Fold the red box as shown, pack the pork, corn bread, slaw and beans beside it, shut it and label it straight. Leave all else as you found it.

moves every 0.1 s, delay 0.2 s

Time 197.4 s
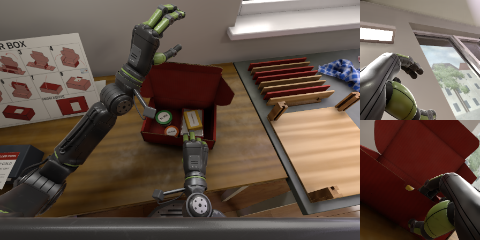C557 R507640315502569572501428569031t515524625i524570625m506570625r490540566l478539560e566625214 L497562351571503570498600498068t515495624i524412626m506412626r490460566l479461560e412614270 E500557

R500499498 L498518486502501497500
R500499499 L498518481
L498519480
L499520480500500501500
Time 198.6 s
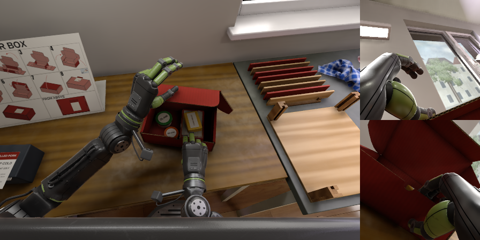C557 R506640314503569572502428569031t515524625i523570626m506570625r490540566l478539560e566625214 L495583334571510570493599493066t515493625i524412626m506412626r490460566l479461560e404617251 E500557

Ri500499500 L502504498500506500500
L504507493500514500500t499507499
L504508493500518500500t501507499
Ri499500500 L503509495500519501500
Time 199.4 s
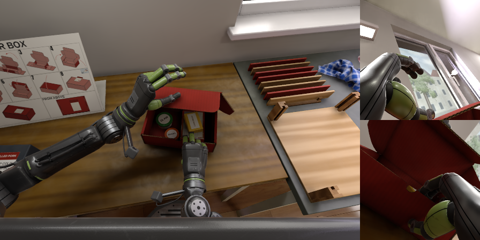C557 R506640313503569572502428569031t515524625i524569625m506570625r490540566l478539560e566625214 L497587329590510542491599496067t513493624i524412626m506412626r490460566l479461560e391599269 E500557

L503510502499506502500t503509499
Lt502510499
Lt501511499
Lt500511499
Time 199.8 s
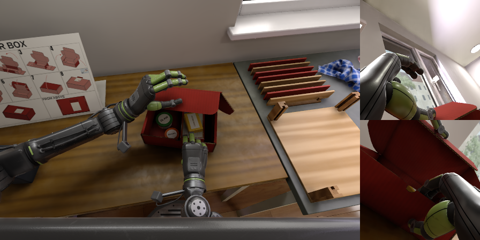C557 R506640313503569572502428569031t515524625i524570625m506570625r490540566l478539560e566625214 L498591329595513529487599497066t517493624i524412626m506412626r490460566l479461560e392596274 E500557

Lt499510499
L502502501t498510499
hold
Lt497509499
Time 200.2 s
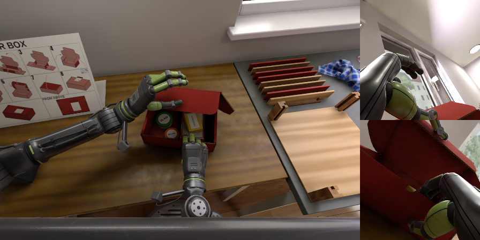C557 R506640314503569572502428569031t515524625i524570625m506570625r490540566l478539560e566625214 L498591329595513529487599497069t517495624i524412626m506412626r490460566l479461560e392596274 E500557

Lt497508499
Lt497507499
Lt498506499
L502503502499499501500t498505499
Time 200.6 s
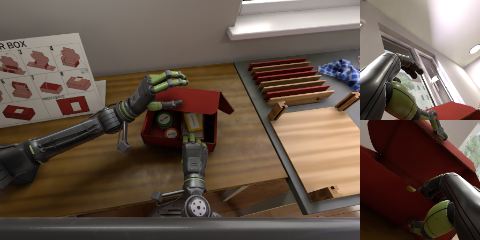C557 R506640314503569572502428569031t515524625i524570625m506570625r490540566l478539560e566625214 L498591329595513529487599497069t516496624i524412626m506412626r490460566l479461560e392596274 E500557

L502505503499499502500t498505499
L503506504499499503500t498505499
L503507506t498505499
L503506505499499502500
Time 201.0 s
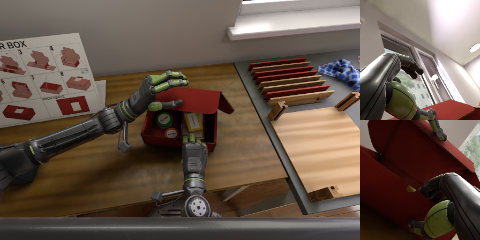C557 R506640314503569572502428569031t515524625i524570625m506570625r490540566l478539560e566625214 L499592330594515529485599496067t516493624i524412626m506412626r490460566l479461560e392596274 E500557

Lt498506499
L501496500500494501500t498507499
L500485498500488500500
L499474500500485500500t498507499
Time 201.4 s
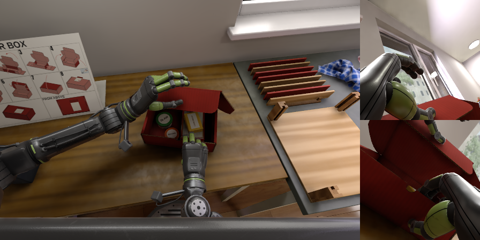C557 R506640313503569572502428569031t515524625i524570625m506570625r490540566l478539560e566625214 L499593331593517533484599494066t515493623i524412626m506412626r490460566l479461560e392597273 E500557

L499465508500484500500
L499465515500486501500
L498472519500490501500t499501500
L499478521499493501500
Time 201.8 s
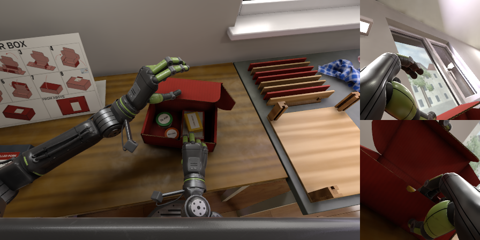C557 R506640314503569572502428569031t515524625i524570625m506570625r490540566l478539560e566625214 L498580335584518552485598491072t514499622i524412626m506412626r490460566l479461560e394604266 E500557

L499479522499494502500t500499501
R501499501 L491478516499495502500t501497502
R501497503 L476478506
R502486504 L464482502499500502500t501497501
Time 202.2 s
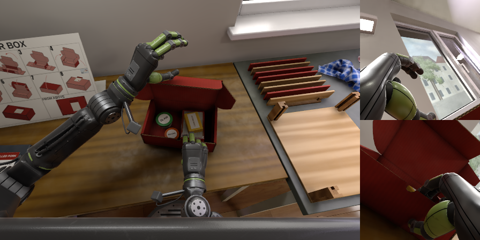C557 R506640313503570572502428569031t515524625i524570625m506570625r490540566l478539560e566625214 L496570343578521559483598488071t514498623i524412626m506412626r490460566l479461560e398606268 E500557

R503468503501499500500e504501505 L460488504497501505500
R512460501501496500500e519498506 L462497509494502508500
R526463500500491500500e540492506 L466505513492502511500
R527473499500490501500e542490505 L475506512493501510500
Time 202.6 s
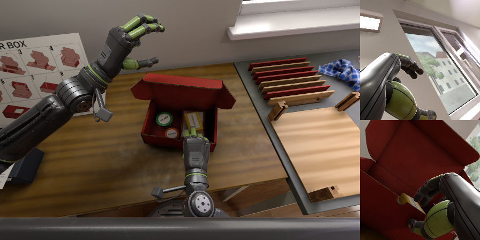C557 R509629315501569572500428569032t515523625i524570625m506570625r490540566l478539560e569625216 L480566346577529557476596483069t515495624i524412626m506412626r490460566l479461560e382586267 E500557

R515487499 L489503506
hold
L499500499
hold
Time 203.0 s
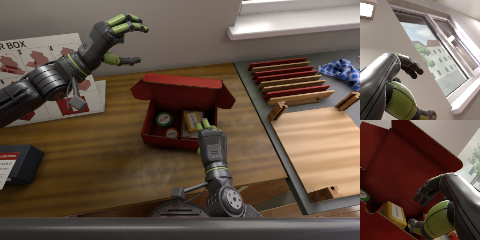C557 R515622315494569572494428569032t515523625i524570625m506570625r490540566l478539560e579622217 L472568349574539554468592477069t515495624i524412626m506412626r490460566l479461560e374573266 E500557

hold
hold
R502500500 L503499499
hold
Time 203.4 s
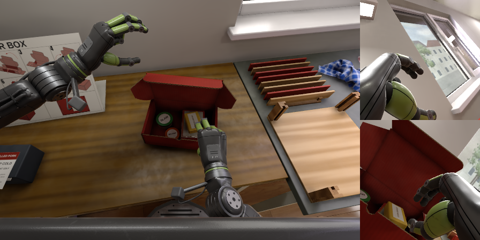C557 R515622315494569572494428569032t515523625i524570625m506570625r490540566l478539560e580622217 L472569349574539554468592477069t515495624i524412626m506412626r490460566l479461560e375573266 E500557

hold
hold
R517497497501493500500t500489500i500512500m500512500 L489514505497501505500t500503500i500497500m500497500
R532495494502486500500t500478500i500522500m500522500 L476529511494501509500
R539494493502484501500t500480500 L470535513492501511500i500497500
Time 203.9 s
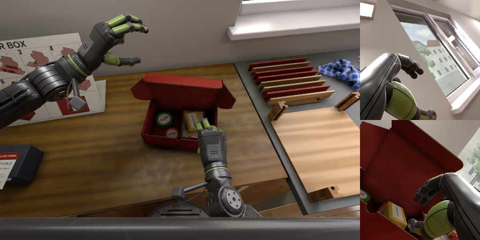C557 R516622315493569572494428569032t515523625i524570625m506570625r490540566l478539560e585620217 L472569349574540553467592477069t515495624i524412626m506411626r490460566l479461560e374571266 E500557

R538494494502484501500 L471536512492501511500
R537493494502484501500e553446497 L470535512493501511500
R535493495502485501500 L472533511493501510500
R529492497501487501500 L482520507495500506500
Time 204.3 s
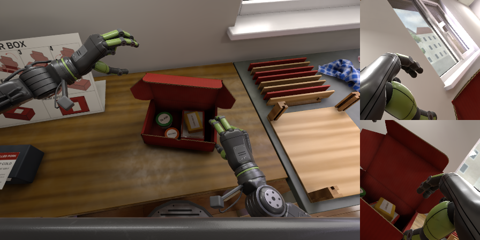C557 R531620312475566571478425562074t515503625i524592625m506591625r490540566l478539560e613599218 L458586354567557547453582468074t515498624i524408626m506409626r490460566l479461560e372562266 E500557

R524492501500489500500 L494506502
R523492504500491500500e517470504
R520486513501492501500e520468520
R516478525501492501500e520467534
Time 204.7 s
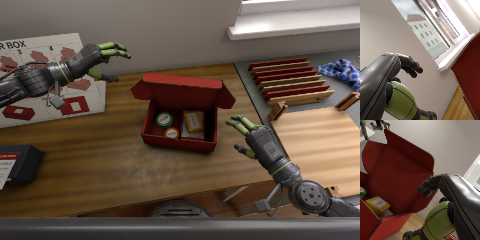C557 R543616312462565565466424556075t515502625i524592625m506592625r490540566l478539560e623582217 L451593357563564543447577463074t515498624i524408626m506409626r490460566l479461560e372561267 E500557

R511474534500494501500
R507474537500496500500
R505473536500497500500
R505473535500497500500
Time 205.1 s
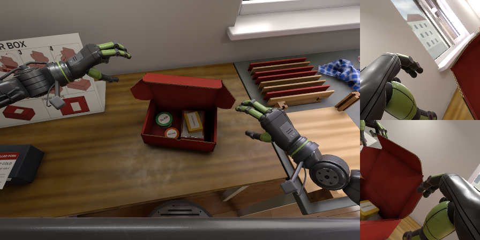C557 R548607323454564561461423551075t515502625i524592625m506592625r490540566l478539560e629573230 L451593357563564544447577463074t515498624i524408626m506409626r490460566l479461560e372561267 E500557

R504476531
R504479526501499501500e501493522
R504482523501498501500e502487522
R504487516
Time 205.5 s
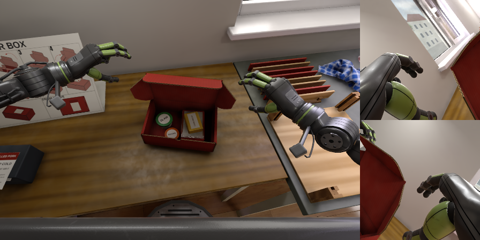C557 R550597338452565559459424550075t515502625i524592625m506592625r490540566l478539560e630570241 L451593356563564543447577463074t515498624i524408626m506409626r490460566l479461560e372561267 E500557

R501492506
R500497500500500500500
hold
hold
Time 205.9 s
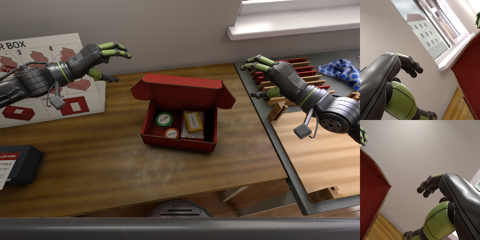C557 R551593343450564558458423549075t515502625i524592625m506592625r490540566l478539560e631567245 L451593356563564544447577463074t515498624i524408626m506409626r490460566l479461560e372560266 E500557

hold
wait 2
R499498498 L499499499
hold
hold
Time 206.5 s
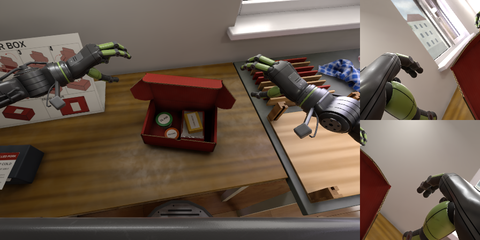C557 R551593343450564558458423549075t515502625i524592625m506592625r490540566l478539560e630567245 L451593356563564544447577463074t515498624i524408626m506409626r490460566l479461560e372560267 E500557

R498500499 L502500499
R491504501 L512506498
R484509503 L523513498
R482511504 L528517498
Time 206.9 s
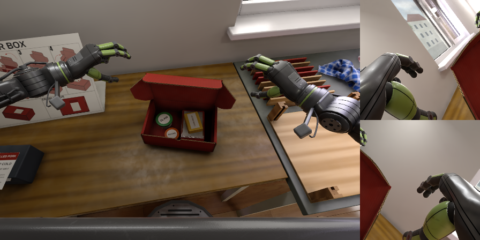C557 R550593343451564559458423549075t515502625i524592625m506592625r490540566l478539560e630570246 L452594357563564544447577463074t515498624i524408626m506409626r490460566l479461560e372562268 E500557

R482511505 L528517497
R481511504 L524511490
R480510502500499500500 L520505484
R479507495 L515502482
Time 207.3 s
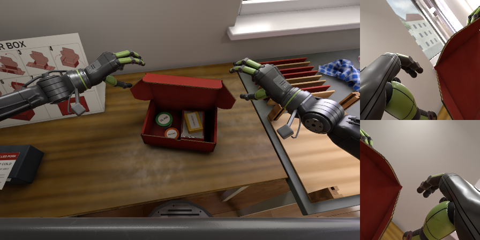C557 R542598345450564559458423549075t515502625i524592625m506592625r490540566l478539560e623586248 L464601355563564543447577463074t515498624i524408626m506409626r490460566l479461560e375569271 E500557

R478504489 L512503484
R481503487 L510503486t501500500
R485503488 L510503488t502500500
R487504490t501501500 L510503491
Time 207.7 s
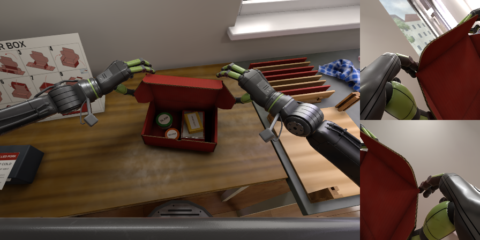C557 R533602343450564558458424549076t514501625i524592625m506592625r490540566l478539560e615598247 L470603349563564544447577463075t514498624i524408626m506409626r490460566l479461560e376573268 E500557

R487504491 L510502493
R488502494 L507501496t503499500
R489501495t503501500
R493500497t504501500
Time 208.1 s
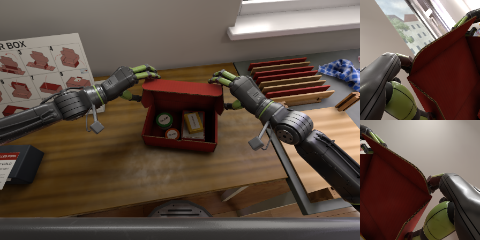C557 R527603340450564558458423548075t513501624i524592625m506592625r490540566l478539560e610605244 L474604345563565543447576463076t514499624i524408626m506409626r490460566l479461560e377577268 E500557

R497500498t505501500 Lt503498501
hold
Rt506501501 Lt504497501
Rt505502501i500497501m500499500 Lm500501500
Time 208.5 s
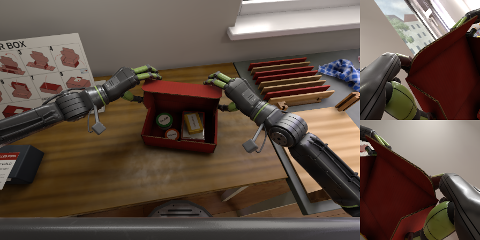C557 R525604339450565558457424548075t513502624i524592625m506592625r490540566l478539560e608607244 L474604345563564543447576463076t514499624i524408626m506409626r490460566l479461560e377577268 E500557

R499503496t503502500i500486500m500488500 L500502497t501488500i500511500m500512500
R499507492t502500500i500487500 L499507493
R500511490t502500500i500501500m500493500 L498510490t500489500i500511500m500510500
R500513489t502521500i499500500m500498499r500500498l501500498 L498510490t500498500i500499500m500500499
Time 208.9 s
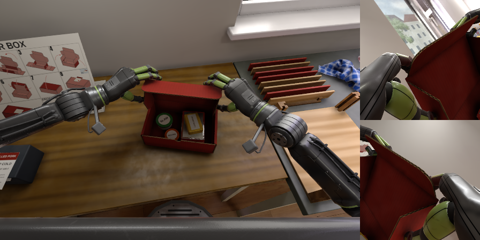C557 R525604338450564558457423548068t513503624i524585626m506586626r490540566l478539560e608607242 L474605345563565543447576463067t515496625i524413626m506415626r490460566l479461560e376578267 E500557

R500514490t504539495i499492499m500491497r500500497l501500497 L498512490t502483499i499507499m500506498r500500498l500500498
R500514490t503528497i499489499m500494498 L498514490t503467495i499515498m499514496r500500497
R501514491t503524495i499480498m500487498r500500497l500500497 L497515491t505457489i498522497m499520494l501500497
R501515491t501515496i499479498m499487498r500500497 L497515492t504468491m500513496r500500497l501499497
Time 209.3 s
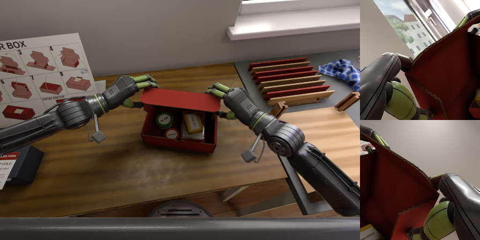C557 R525610334450564558458424549043t514522624i523582625m506576624r490540564l479539558e608607238 L473611341563564543447577463052t513487624i523418625m506422624r490460565l479461559e376581263 E500557

R501515492l501500498 L498516492t502480493i499523496m500514497r500500497
R501515493t498505499i500487498m500495500r500500497l501501498 L498515493t500496499i500516497m500508500l501500498
R501512496t498501500m500500501l501501498 L499511497t498504502i500511499m500504502r500500497l500500498
Rt498499501i500493499m501502502r500501497l500500498 L499506500t497507502i500505499m500500502l500500498
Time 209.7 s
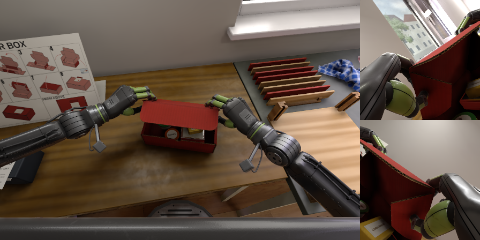C557 R525616331450564558458423548021t516532622i523572625m506563622r490540561l479539555e609607234 L472617337564564543447577464013t516462620i523430625m506439621r490460561l479460556e377584260 E500557

Rt498499501i500494500r500501497l500500498 Lt498507502i500502500m500497502r500499497l500500498
R501499500t499498501i500497500m500503502r500501499l500501499 Lt499503501i500505499m500501501l500499498
Rr499501500l500501500 Lt500502501i500504500m500500501
Rt500499500r500501502l500500501 Lt501501501r500499500l500499500
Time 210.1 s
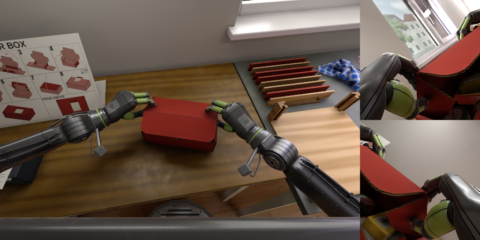C557 R525619330450564558458423549025t514527624i524569625m506564624r490541558l479540553e609607234 L472619337563564543447577463020t513471623i523433625m506439623r490460559l479460553e377584260 E500557

Ri500499500r500500502l500500502 Lt501501501i500502500m500499501r500499502l500500501
Rt501500500m500501500r500500503l500499503 Lt502501501r500500503l500501502
Lt502501500i500501500m500499501r500500503l501501503
Rt501500500r500500502l501499502 Ll500500502
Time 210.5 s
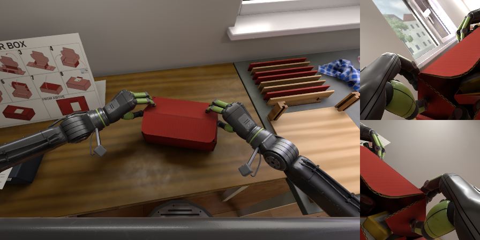C557 R526619330450564558458424549029t513524624i524569625m506566625r490541560l478540554e609606234 L471619337563564543447576463021t513473624i524434625m506439624r490458559l478459553e376584260 E500557

R503499500500501500500m500501500r500500502l501500502 L493493501499500501500t501500500l500500501
R508498501500502500500 L480481503498500503500t500500501i500500499r500500498l500500498
R509498500t502501500r500499502 L482475503496500506500t499502500i500497500m500498500r500500498l500500498
Rl500500501 L495478501494501509500t500512500i500487500m500484500r500501501l500500501
